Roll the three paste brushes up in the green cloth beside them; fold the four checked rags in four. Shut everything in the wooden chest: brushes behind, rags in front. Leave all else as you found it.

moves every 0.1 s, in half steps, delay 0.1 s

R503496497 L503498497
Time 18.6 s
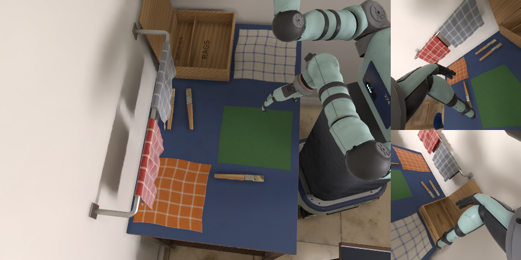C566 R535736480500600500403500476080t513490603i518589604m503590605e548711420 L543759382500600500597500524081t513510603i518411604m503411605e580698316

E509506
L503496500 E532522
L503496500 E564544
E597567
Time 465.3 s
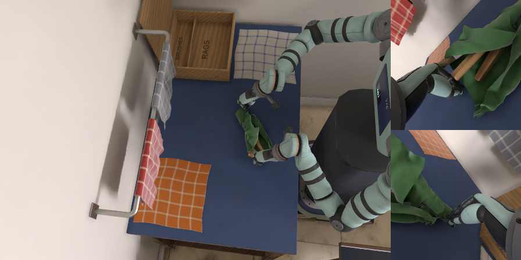C566 R521828414500600500400500495000t511533606i520541605m502543607e590793474 L533835359495600499599505514000t512465605i518458605m503458605e596814302

hold
hold
hold
hold
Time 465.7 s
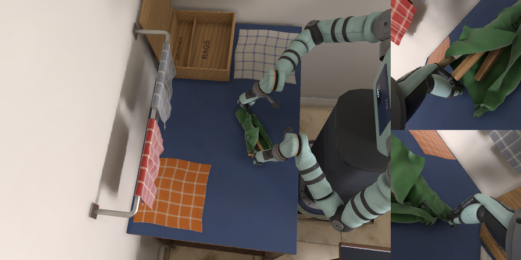C566 R521828414500600500400500495000t511533606i520541605m502543607e590793474 L533835359495600499599505514000t511465605i518459605m503458605e596814302

hold
hold
hold
hold
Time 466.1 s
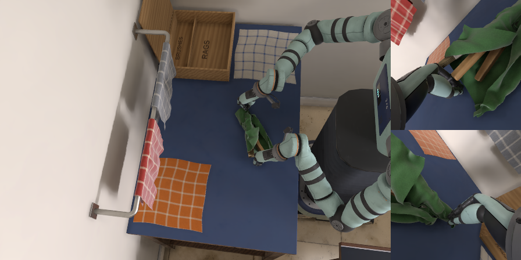C566 R521828414500600500400500495000t511533606i520541605m502543607e590793474 L533835359495600499599505514000t511465605i518459605m503458605e596814302

hold
hold
hold
hold
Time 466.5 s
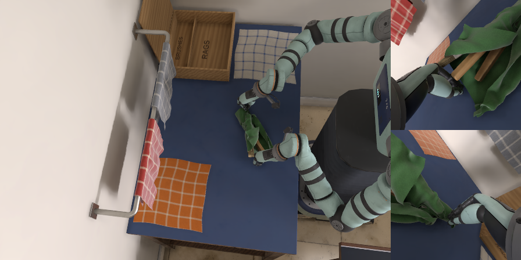C566 R521828414500600500400500495000t511533606i520541605m502543607e590793474 L533835359495600499599505514000t511465605i518459605m503458605e596814302

hold
hold
hold
hold
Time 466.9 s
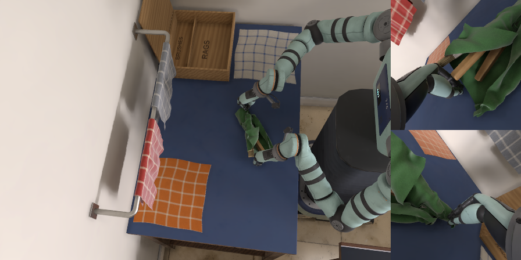C566 R521828414500600500400500495000t511533606i520541605m502543607e590793474 L533835359495600499599505514000t511465605i518459605m503458605e596814302

hold
hold
hold
hold
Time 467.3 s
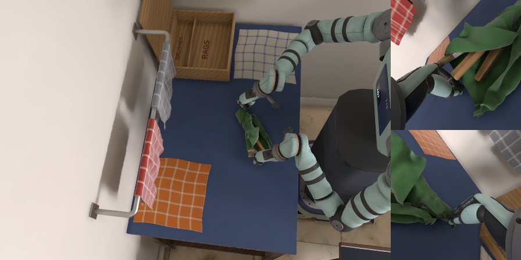C566 R521828414500600500400500495000t511533606i520541605m502543607e590793474 L533835359495600499599505514000t511465605i518459605m503458605e596814302

hold
hold
hold
hold
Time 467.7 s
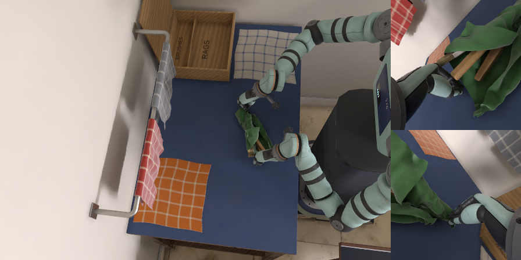C566 R521828414500600500400500495000t511533606i520541605m502543607e590793474 L533835359495600499599505514000t511465605i518459605m503458605e596814302

hold
hold
hold
hold
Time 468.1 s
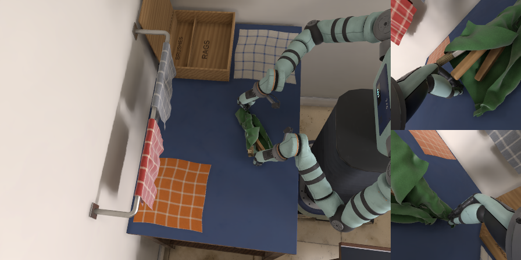C566 R521828414500600500400500495000t511533606i520541605m502543607e590793474 L533835359495600499599505514000t511465605i518459605m503458605e596814302

hold
hold
hold
hold
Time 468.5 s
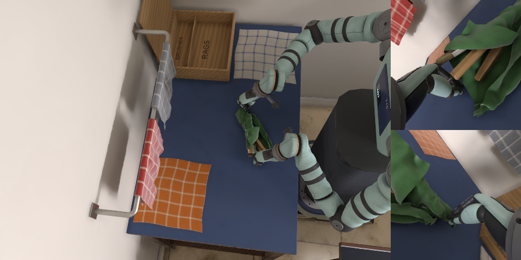C566 R521828414500600500400500495000t511533606i520541605m502543607e590793474 L533835359495600499599505514000t511465605i518459605m503458605e596814302

hold
hold
hold
hold
hold
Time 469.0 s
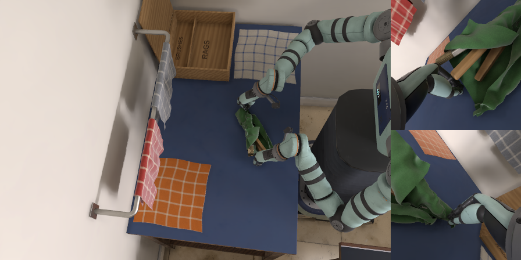C566 R521828414500600500400500495000t511533606i520541605m502543607e590793474 L533835359495600499599505514000t511465605i518459605m503458605e596814302

hold
hold
hold
hold
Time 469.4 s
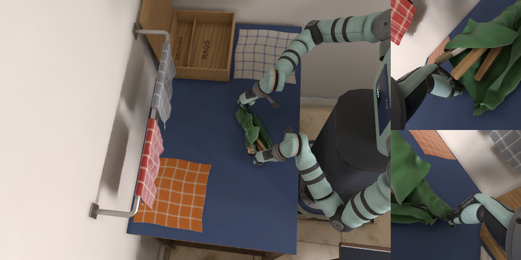C566 R521828414500600500400500495000t511533606i520541605m502543607e590793474 L533835359495600499599505514000t511465605i518459605m503458605e596814302

hold
hold
hold
hold
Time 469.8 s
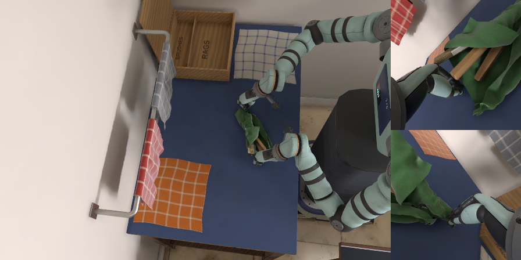C566 R521828414500600500400500495000t511533606i520541605m502543607e590793474 L533835359495600499599505514000t511465605i518459605m503458605e596814302

hold
hold
hold
hold
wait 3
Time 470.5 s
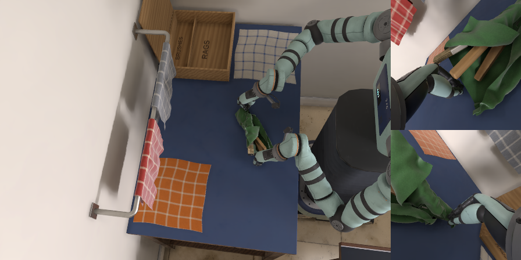C566 R521828414500600500400500495000t511533606i520541605m502543607e590793474 L533835359495600499599505514000t511465605i518459605m503458605e596814302

hold
hold
hold
hold
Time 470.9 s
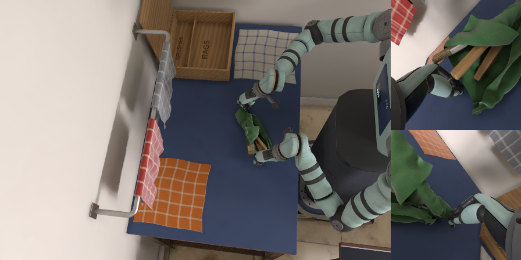C566 R521828414500600500400500495000t511533606i520541605m502543607e590793474 L533835359495600499599505514000t511465605i518459605m503458605e596814302

hold
hold
hold
hold
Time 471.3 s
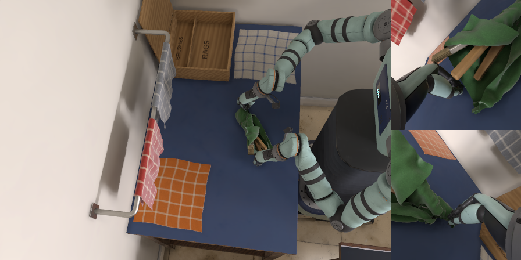C566 R521828414500600500400500495000t511533606i520541605m502543607e590793474 L533835359495600499599505514000t511465605i518459605m503458605e596814301

hold
hold
hold
hold
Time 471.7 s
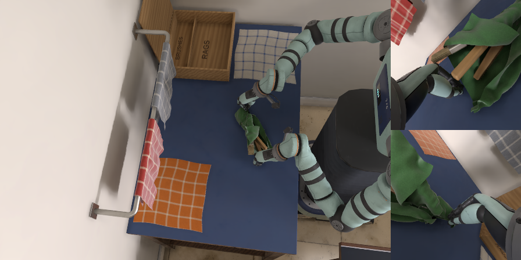C566 R521828414500600500400500495000t511533606i520541605m502543607e590793474 L533835359495600499599505514000t511465605i518459605m503458605e596814301

hold
hold
hold
hold
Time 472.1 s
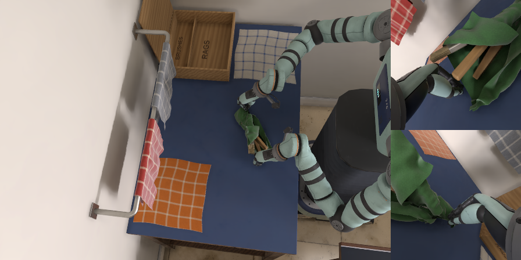C566 R521828414500600500400500495000t511533606i520541605m502543607e590793474 L533835359495600499599505514000t511465605i518459605m503458605e596814301

hold
hold
hold
hold
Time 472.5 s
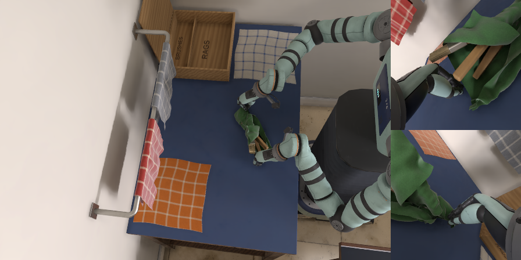C566 R521828414500600500400500495000t511533606i520541605m502543607e590793474 L533835359495600499599505514000t511465605i518459605m503458605e596814301

hold
hold
hold
hold
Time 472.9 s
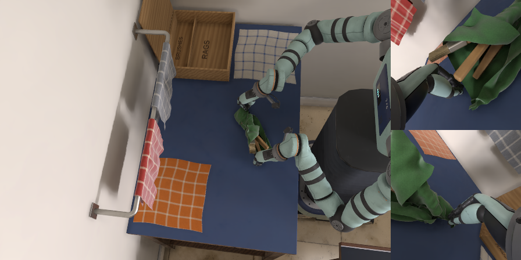C566 R521828414500600500400500495000t511533606i520541605m502543607e590793474 L533835359495600499599505514000t511465605i518459605m503458605e596814301

hold
hold
Lt501496499
hold
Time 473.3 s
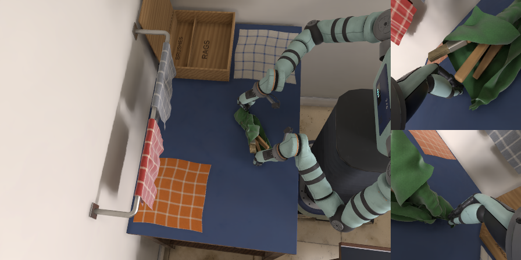C566 R521828414500600500400500495000t511533606i520541605m502543607e590793474 L533835359495600499599505514000t511465605i518459605m503458605e596814301

hold
Lt501497499
hold
hold
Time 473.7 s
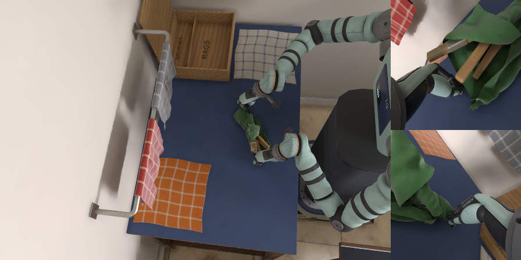C566 R521828414500600500400500495000t511533606i520541605m502543607e590793474 L533835359495600499599505514000t511465605i518458605m503458605e596814301

hold
hold
hold
hold
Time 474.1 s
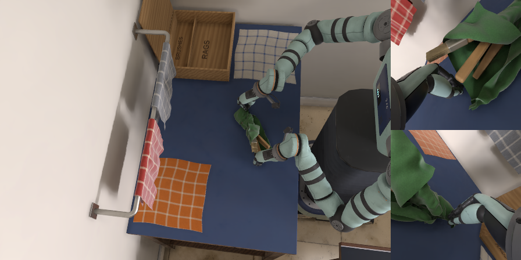C566 R521828414500600500400500495000t511533606i520541605m502543607e590793474 L533835359495600499599505514000t511465605i518458605m503458605e596814302

hold
hold
hold
hold
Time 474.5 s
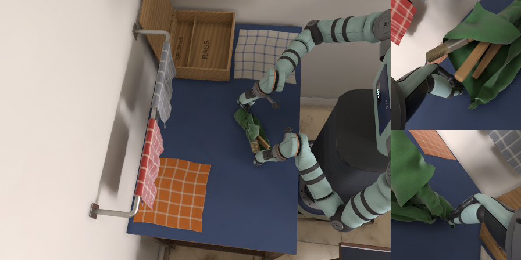C566 R521828414500600500400500495000t511533606i520541605m502543607e590793474 L533835359495600499599505514000t511465605i518458605m503458605e596814302

hold
hold
hold
hold
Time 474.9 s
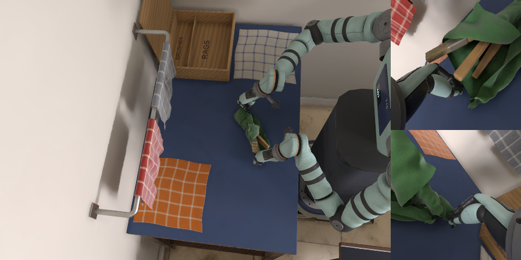C566 R521828414500600500400500495000t511533606i520541605m502543607e590793474 L533835359495600499599505514000t511465605i518458605m503458605e596814302

hold
hold
hold
hold
hold
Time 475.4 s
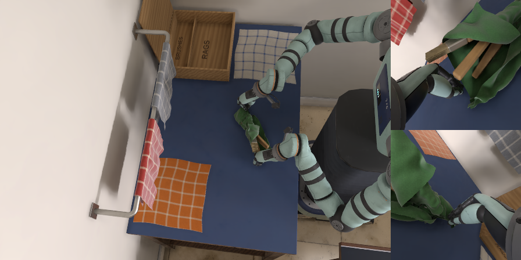C566 R521828414500600500400500495000t511533606i520541605m502543607e590793474 L533835359495600499599505514000t511465605i518458605m503458605e596814302

hold
hold
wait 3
Lt501494498i500503498m501503499
Lt501487497i499508497m501507499
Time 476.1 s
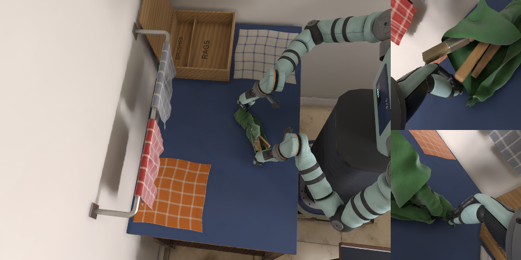C566 R521828414500600500400500495000t511533606i519540605m502544607e590793474 L533835359495600499599505514000t511465605i518459605m503459605e596814302

Lt502482494i498511495m501508497
Rt503520494
Lt503483494
Rt503518495i498493497m501494497 Lt503483494
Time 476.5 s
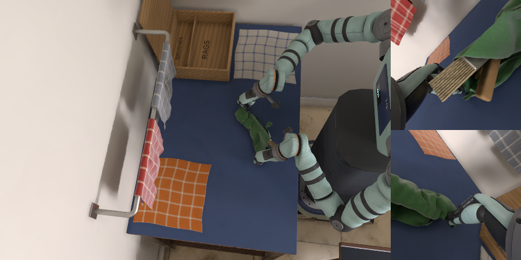C566 R521828414500600500400500495000t510533606i519539604m502544607e590793474 L533835359495600499599505514000t511463605i518460605m504460606e596814302

Rt503515496i498495498m501495497
Rt503514497i498496499
Rm501495498
hold
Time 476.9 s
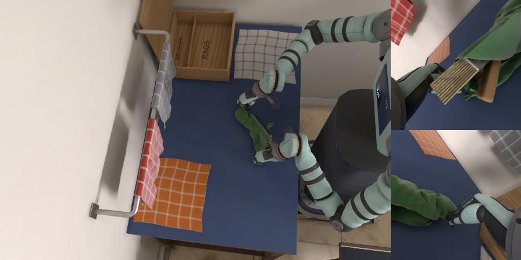C566 R521828414500600500400500495000t510532606i518539604m503544607e590793474 L533835359495600499599505514000t511462605i518460605m504460606e596814302

hold
hold
hold
hold
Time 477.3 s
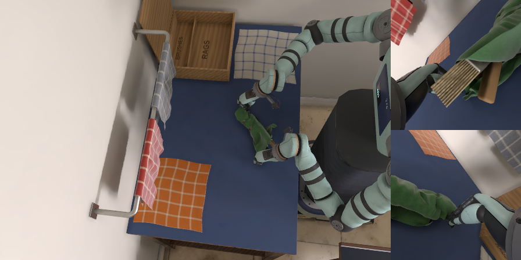C566 R521828414500600500400500495000t510532606i518539604m503544607e590793474 L533835359495600499599505514000t511462605i518460605m504460606e596814302

L499494492500502500500
L498492482500504500500t502490497i499505498m500502498
L494490471500506500500t501510501i501487502m499484502
L489484461500508500500t501528501i500475502m499474501
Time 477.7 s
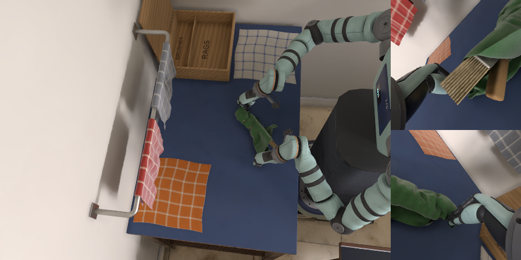C566 R521828414500600500400500495000t510532606i518539604m503544607e590793474 L532834355495600499599505511000t512463605i518457606m504456606e596813298

L485478460500510500500t501530500i500473501m500471500
L485472464500512500500t501524499i499478499m500481498
L485462474500514500500t500512498i499488498m500490498e479472464
L482454484500514500500e472472473
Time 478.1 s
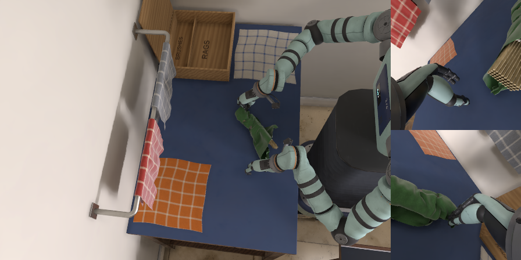C566 R521828414500600500400500495000t510532606i518539604m503544607e590793474 L528827347495600500600505500053t513493605i518428606m503428606e594808289

L483450490500514500500e472476483
L483448496500514500500
L486454504500514500500
L490462513500510502500
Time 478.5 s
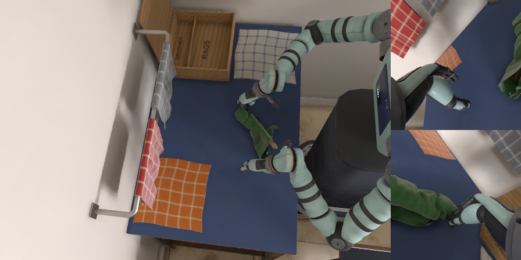C566 R521828414500600500400500495000t510532606i518539604m503544607e590793474 L524818347495600501599505491055t512494605i518427605m503427605e587803286

L497474525500506502500
L502486534
L504494532
L505496522
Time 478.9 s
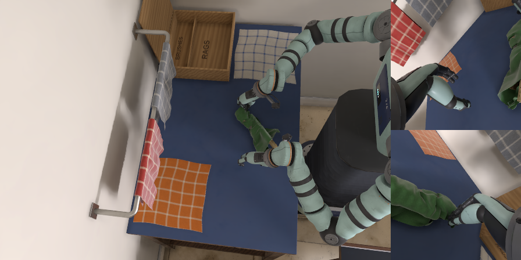C566 R521828414500600500400500495000t510532606i518539604m503544607e590793474 L524815353495600501599505488055t512494605i518427605m503427605e584804291

L503496510
hold
hold
hold
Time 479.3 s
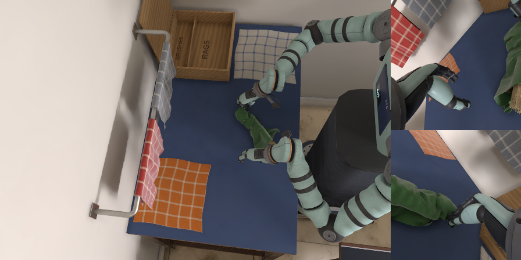C566 R521828414500600500400500495000t510532606i518539604m503544607e590793474 L524815354495600501599506488055t512494605i518427605m503427605e583804293

hold
hold
hold
hold
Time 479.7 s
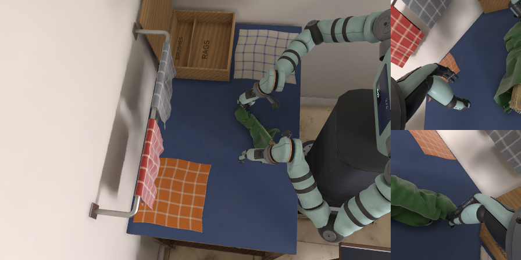C566 R521828414500600500400500495000t510532606i518539604m503544607e590793474 L524815354495600501599506488055t512494605i518427605m503427605e583804293

hold
hold
hold
hold
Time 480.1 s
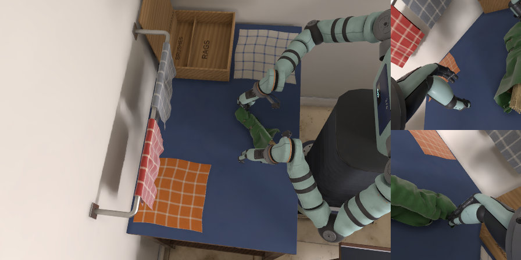C566 R521828414500600500400500495000t510532606i518539604m503544607e590793474 L524815354495600501599506488055t512494605i518427605m503427605e583804293

L502496502
hold
hold
hold
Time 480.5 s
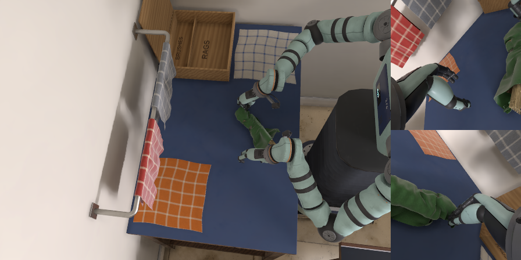C566 R521828414500600500400500495000t510532606i518539604m503544607e590793474 L524815354495600501599506488055t512494605i518427605m503427605e583804293

hold
hold
hold
hold
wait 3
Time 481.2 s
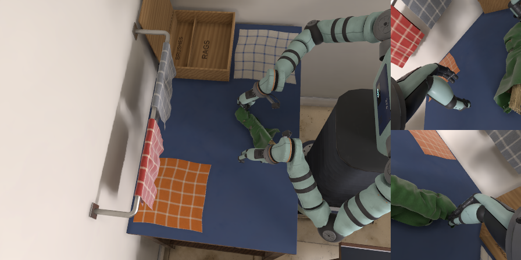C566 R521828414500600500400500495000t510532606i518539604m503544607e590793474 L524815354495600501599506488055t512494605i518427605m503427605e583804293

hold
hold
hold
hold
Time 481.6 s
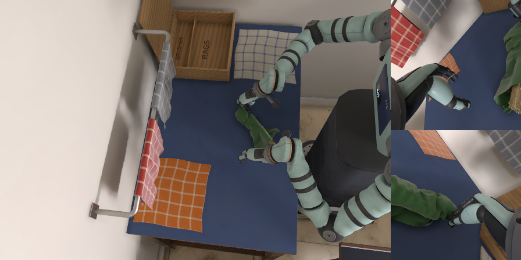C566 R521828414500600500400500495000t510532606i518539604m503544607e590793474 L524815354495600501599506488055t512494605i518427605m503427605e583804293

hold
hold
hold
hold
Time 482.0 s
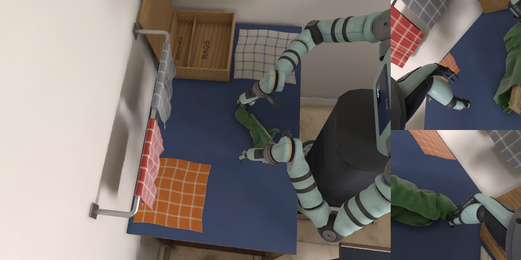C566 R521828414500600500400500495000t510532606i518539604m503544607e590793474 L524815354495600501599506488055t512494605i518427605m503427605e583804293

hold
hold
hold
hold
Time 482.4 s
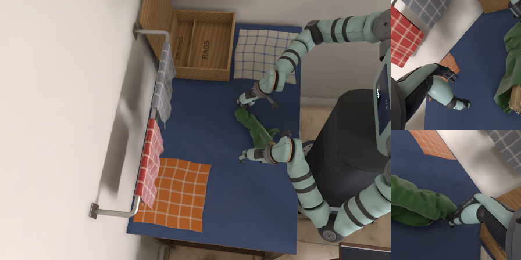C566 R521828414500600500400500495000t510532606i518539604m503544607e590793474 L524815354495600501599506488055t512494605i518427605m503427605e583804293

hold
hold
hold
hold
hold
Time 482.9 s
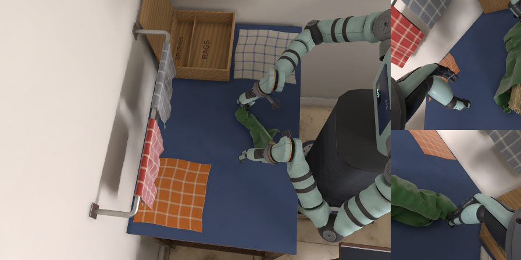C566 R521828414500600500400500495000t510532606i518539604m503544607e590793474 L524815354495600501599506488055t512494605i518427605m503427605e583804293

hold
hold
hold
hold
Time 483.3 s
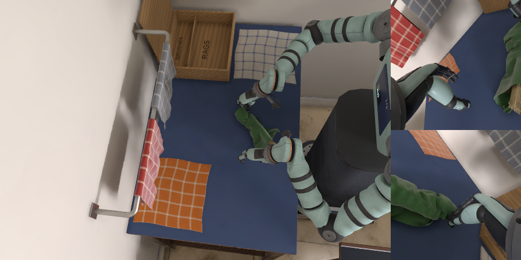C566 R521828414500600500400500495000t510532606i518539604m503544607e590793474 L524815354495600501599506488055t512494605i518427605m503427605e583804293

hold
hold
hold
hold
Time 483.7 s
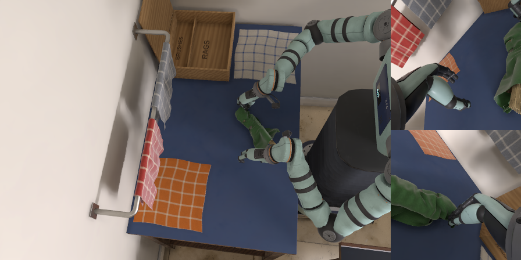C566 R521828414500600500400500495000t510532606i518539604m503544607e590793474 L524815354495600501599506488055t512494605i518427605m503427605e583804293

hold
hold
hold
hold
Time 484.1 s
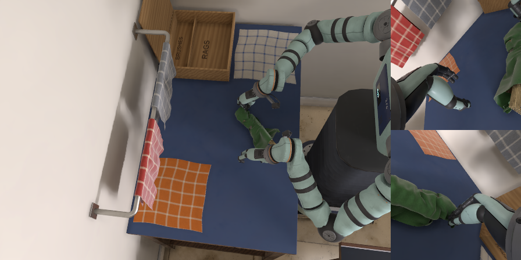C566 R521828414500600500400500495000t510532606i518539604m503544607e590793474 L524815354495600501599506488055t512494605i518427605m503427605e583804293

hold
hold
hold
hold
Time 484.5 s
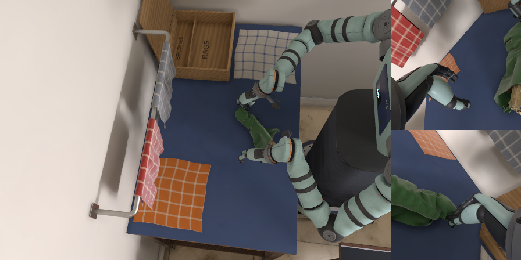C566 R521828414500600500400500495000t510532606i518539604m503544607e590793474 L524815354495600501599506488055t512494605i518427605m503427605e583804293

hold
hold
hold
hold
hold
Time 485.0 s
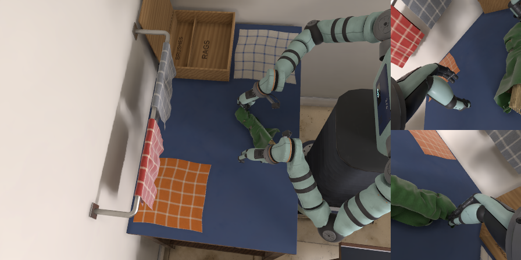C566 R521828414500600500400500495000t510532606i518539604m503544607e590793474 L524815354495600501599506488055t512494605i518427605m503427605e583804293

hold
hold
hold
hold
